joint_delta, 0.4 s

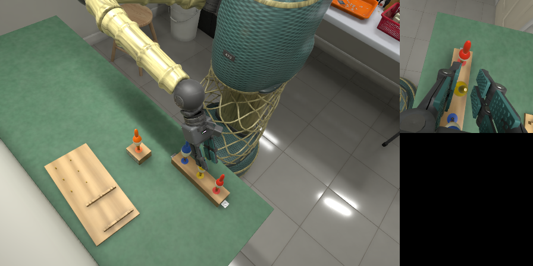R joints 105 17 80 109 -82 -51 9, 619 249 975, 7 50 -86, 99 -14 0, 28. Torso joints 571. Base. Camera 1005 439 1735, -48 -30 -82, -67 73 13

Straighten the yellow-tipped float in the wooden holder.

R499500496501496504502500 B500500500
